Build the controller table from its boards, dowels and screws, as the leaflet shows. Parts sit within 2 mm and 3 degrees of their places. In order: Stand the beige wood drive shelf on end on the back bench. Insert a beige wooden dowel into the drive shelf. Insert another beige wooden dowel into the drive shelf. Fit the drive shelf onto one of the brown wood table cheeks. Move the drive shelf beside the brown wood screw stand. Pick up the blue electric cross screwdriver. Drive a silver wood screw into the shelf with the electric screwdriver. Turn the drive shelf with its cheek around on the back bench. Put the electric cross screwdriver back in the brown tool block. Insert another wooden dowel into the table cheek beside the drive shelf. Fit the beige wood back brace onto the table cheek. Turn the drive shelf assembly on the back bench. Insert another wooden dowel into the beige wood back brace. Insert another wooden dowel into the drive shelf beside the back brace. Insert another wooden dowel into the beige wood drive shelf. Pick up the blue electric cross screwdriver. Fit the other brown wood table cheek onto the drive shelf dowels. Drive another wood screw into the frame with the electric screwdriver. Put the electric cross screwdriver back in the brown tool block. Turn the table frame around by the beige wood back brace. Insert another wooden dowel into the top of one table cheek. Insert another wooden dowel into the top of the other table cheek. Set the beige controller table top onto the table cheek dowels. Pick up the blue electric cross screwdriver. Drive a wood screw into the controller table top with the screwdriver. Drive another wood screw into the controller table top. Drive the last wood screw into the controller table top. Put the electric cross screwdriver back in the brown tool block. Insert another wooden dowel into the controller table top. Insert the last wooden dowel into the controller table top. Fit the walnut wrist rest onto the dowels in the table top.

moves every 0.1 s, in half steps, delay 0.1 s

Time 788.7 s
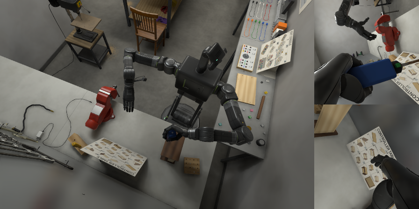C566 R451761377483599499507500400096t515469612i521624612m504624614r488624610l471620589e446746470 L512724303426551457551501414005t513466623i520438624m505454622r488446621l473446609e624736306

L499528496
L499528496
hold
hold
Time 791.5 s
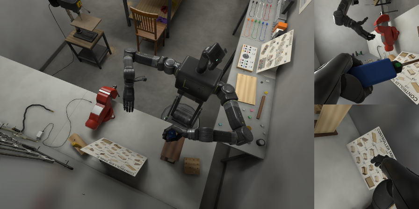C566 R451761377483599499507500400096t515469612i521624612m504624614r488624610l471620589e446746470 L512726302426551456551500414005t513466623i519438624m505454622r488446621l473446609e624737306

hold
L499528496
hold
hold
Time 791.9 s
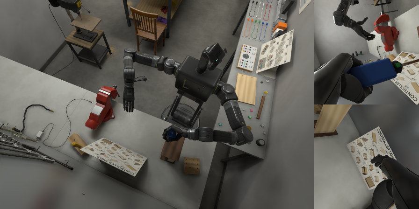C566 R451761377483599499507500400096t515469612i521624612m504624614r488624610l471620589e446746470 L512726302426551456551500414005t513467623i519438624m505454622r488446621l473446609e624737306

hold
L499528496
hold
hold
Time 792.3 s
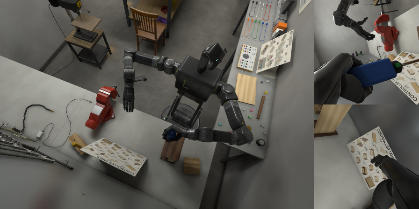C566 R451761377483599499507500400096t515469612i521624612m504624614r488624610l471620589e446746470 L512726302426551456551500414005t513467623i519438624m505454622r488446621l473446609e624737306

hold
L499528496
hold
hold
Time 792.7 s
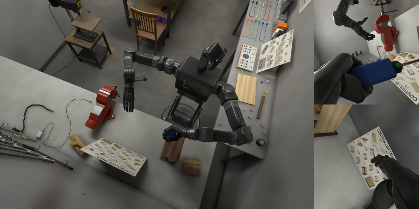C566 R451761377483599499507500400096t515469612i521624612m504624614r488624610l471620589e446746470 L512726302426551456551500414005t513467623i519438624m505454622r488446621l473446609e624737306

L500528494
hold
L499528496
hold
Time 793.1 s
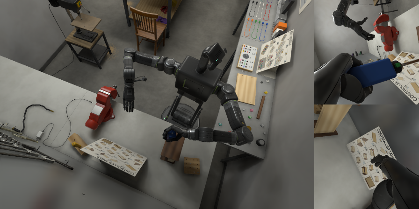C566 R451761377483599499507500400096t515469612i521624612m504624614r488624610l471620589e446746470 L512726302426551456551500414005t513467623i519438624m505454622r488446621l473446609e624737306

L499530496
hold
hold
hold
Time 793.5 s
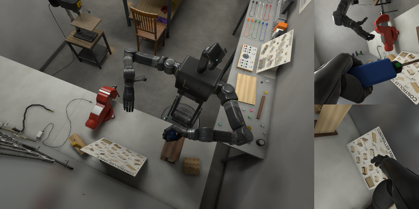C566 R451761377483599499507500400096t515469612i521624612m504624614r488624610l471620589e446746470 L512727303426551456551500414005t513467623i519438624m505454622r488446621l473446609e625737306

L497530494
hold
hold
hold
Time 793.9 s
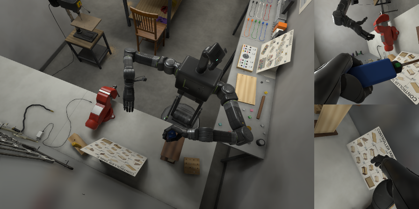C566 R451761377483599499507500400096t515469612i521624612m504624614r488624610l471620589e446746470 L512727302426551456551501414005t513467623i519438624m505454622r488446621l473446609e624738306

L499532496
hold
hold
hold
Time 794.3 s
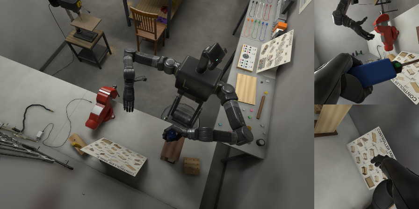C566 R451761377483599499507500400096t515469612i521624612m504624614r488624610l471620589e446746470 L512727303426551456552501414005t513467623i519438624m505454622r488446621l473446609e625738306

hold
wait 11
L497514494
L497496494
L497470494501502499500
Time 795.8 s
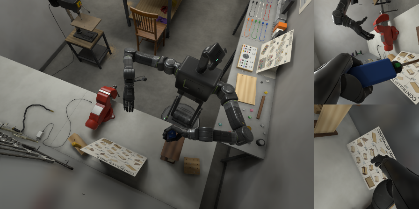C566 R451761377483599499507500400096t515469612i521624612m504624614r488624610l471620589e446746470 L512727302427552456552500414005t513467623i519438624m505454622r488446621l473446609e624737306

L502448496500496500500
L503438494500482500500i500520493m500505498e495450510
L503446486500470500500
L504456475500462500500
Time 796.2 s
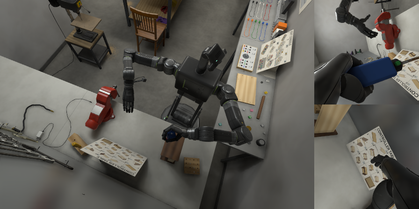C566 R451762376483599499507500400096t515469612i521624612m504624614r488624610l471620589e446746470 L511719300429553453556500417005t516466623i520438624m505454622r488447621l473446609e622732307

L504470460500462497500t503465483
L506480448500462497500
L507486441499462499500
L507490438500462500500
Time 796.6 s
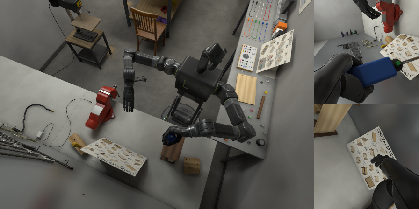C566 R451761376483599499507500400096t515469612i521624612m504624614r488624610l471620589e446746470 L511713292446553435576499435005t516466623i520438624m505454622r488448621l473446609e621723309

L509490437500462500500
L510492438499462499500e491474511
L510494438497462500500t502465483m500505497
L510496438499460501500
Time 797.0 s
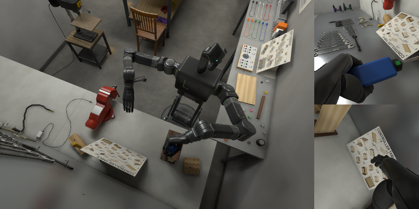C566 R451762376483599499507500400096t515469612i521624612m504624614r488624610l471620589e446746470 L513711278465553423591498458005t516466623i520438624m505454622r488448621l473446609e619718311

L509498439499460501500
L507498441499462501500
L507498444499462501500
L507500446500462500500
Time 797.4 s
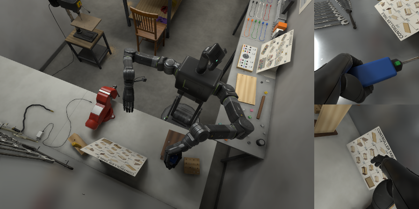C566 R451762376483599499507500400096t515469612i521624612m504624614r488624610l471620589e446746470 L515711264488552416599499485004t515466623i520438624m504455621r488448621l473446609e614715313

L507502449499462501500t501466483m501503499
L506504451499462501500
L504504455499462501500
L504502463499468501500
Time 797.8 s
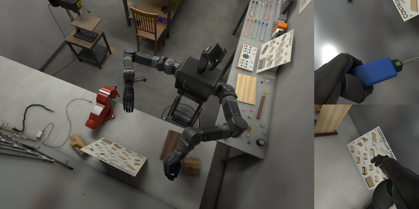C566 R451762376483599499507500400096t515469612i521624612m504624614r488624610l471620589e446746470 L517712252511552415599500513005t514466622i520438624m505454622r488447621l473446609e605713315

L504502472499476501500
L505500487500488500500
L504500499500496500500
hold
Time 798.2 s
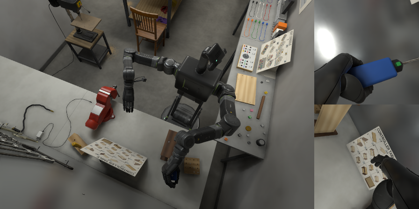C566 R451762376483599499507500400096t515469612i521624612m504624614r488624610l471620589e446745470 L517713246526552418595500530005t514466622i520438624m505454622r488447621l473446609e597712317

hold
hold
hold
hold
L501498501
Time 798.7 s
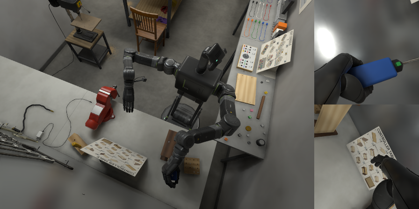C566 R451762376483599499507500400096t515469612i521624612m504624614r488624610l471620589e446745470 L518713246526551418595500531005t514466622i520438624m505454622r488447621l473446609e597713317

hold
hold
hold
B502498498
B506493491
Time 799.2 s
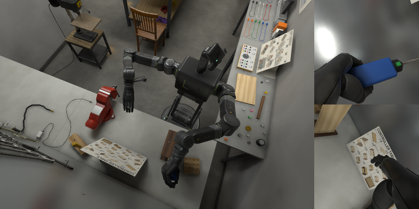C566 R451762376483599499507500400096t515469612i521624612m504624614r488624610l471620589e446745470 L517714246526551418595500531005t514466622i520438624m505454622r488447621l473446609e597713317

Lt500466483m499504498 B513485481
B520477471
B526469462
Lm501505497 B531463454
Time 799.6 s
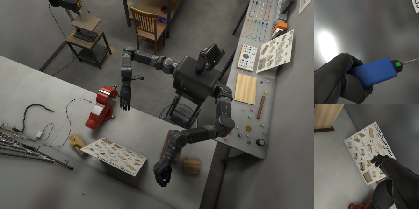C566 R443761381483598500501500400096t515469612i521624612m504624614r488624610l471620589e442746476 L503713248521551417597501525005t513466622i520438624m504455622r488447621l473446609e584713315

B536457447
B538454444
Lm499503499 B540450440
B542448436
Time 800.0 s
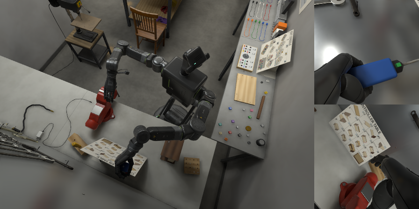C566 R414762399484599503486500401096t515469612i521624612m504624614r488624610l471620589e429746492 L452714258509551415599500510004t513466622i520439624m506455621r488447621l473446609e545713312

B542448436
Lm501504498 B541448437
B540450439
B537454444
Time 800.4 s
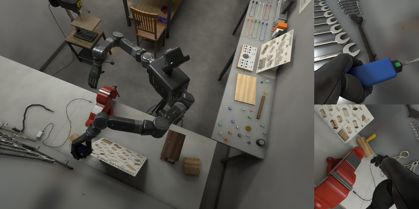C566 R384762427484599506467500406096t515469612i521624612m504624614r488624610l471620589e417746516 L394714282492551415600500491004t513466622i520439624m504455622r488447621l473446609e496713316

B533459450
B529465457
B524473465
B518480474
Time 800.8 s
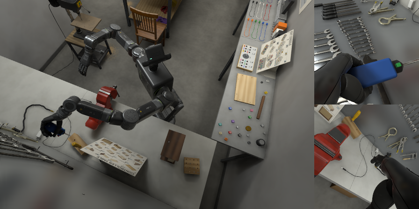C566 R364762455486599508453500412096t515469612i521624612m504624614r488624610l471620589e411745537 L351714310479551417597500476004t513466622i520439624m506455622r488447621l473446609e458712327

B511487484
B505494493
hold
hold
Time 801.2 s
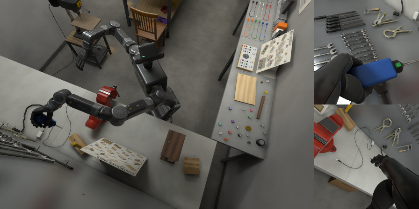C566 R358762464486599509448500414096t515469612i521624612m504624614r488624610l471620589e409745544 L338714320475551418596500470004t513466622i520439624m506455622r488447621l473446609e445712331

hold
hold
hold
hold
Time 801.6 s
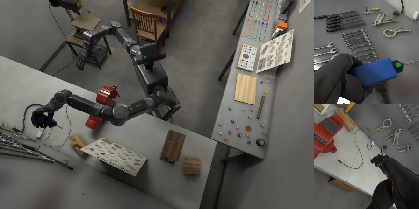C566 R359761464486599509448500414096t515469612i521624612m504624614r488624610l471620589e409745544 L339714319474551418596501470004t513466622i520439624m506455622r488447621l473446609e445713332

hold
hold
hold
hold
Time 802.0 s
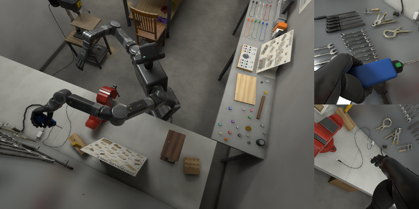C566 R359762464486599509448500415096t515469612i521624612m504624614r488624610l471620589e409745544 L338714320474551418596500470004t513466622i520439624m506455622r488447621l473446609e445713332

L499516496501500501500
L495538491503500503500
L489570486
L486590483501502501500
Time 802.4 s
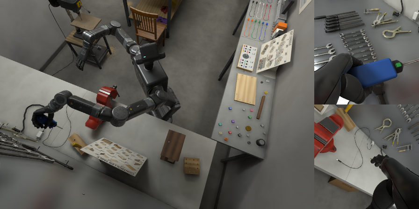C566 R359762464486599509448500415096t515469612i521624612m504624614r488624610l471620589e409746544 L338718319474552418595502470004t513466622i520439624m506455622r488447621l473446609e444715330

L483606485
L482608490501500501500t502466484r501504498e492548486
L480610494e486548494
L480608497e484550498
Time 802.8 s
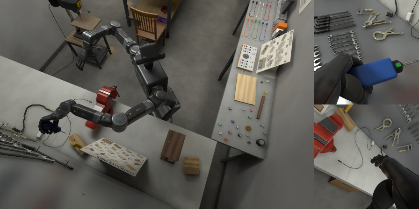C566 R359762464486599509448500414096t515469612i521624612m504624614r488624610l471620589e409746544 L333739316473552419595502470004t513466622i520439624m506455622r488447621l473446609e443725326

L482608498r500502499e480554502
L482610498500500497500e479556509
L484608498e478556512
L487598498e486550511
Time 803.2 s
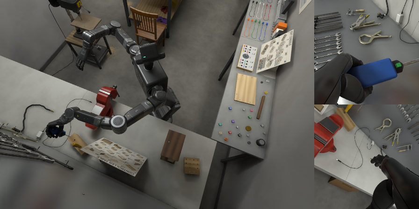C566 R359762464486599509448500415096t515469612i521624612m504624614r488624610l471620589e409746544 L329763315474552419595502470004t513466622i520439624m506454622r488447620l473446609e440736326

L496578498
L500550500500500500500r500501500
L503522500
hold
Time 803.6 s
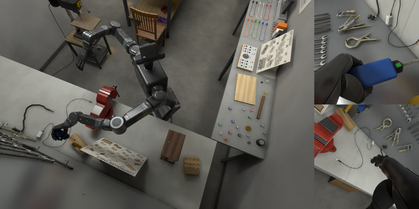C566 R359762464486599509448500414096t515469612i521624612m504624614r488624610l471620589e409746544 L326780315474552418595501470004t513466622i520439624m506454622r488447620l473446609e438745327

L504494499
L504496499
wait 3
L504494499
hold
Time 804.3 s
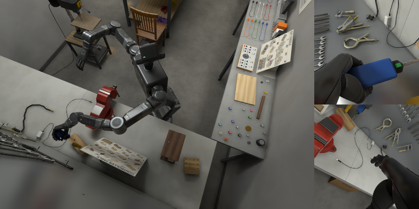C566 R359762464486599509448500415096t515469612i521624612m504624614r488624610l471620589e409746544 L326781315474552418595501470004t513466622i520439624m506454622r488446620l473446609e437746328

hold
hold
L503500497
L503504497
L503508497
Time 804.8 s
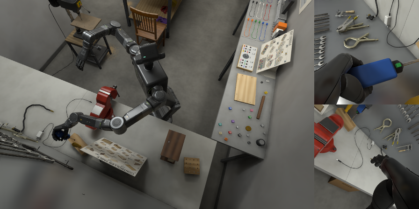C566 R359762464486599509448500415096t515469612i521624612m504624614r488624610l471620589e409746544 L326781315474552418595501470004t513466622i520439624m506454622r488446620l473446609e438746327

L501506499501500501500
L503506497
L503508497501500501500
L503512497t503466484m499504498
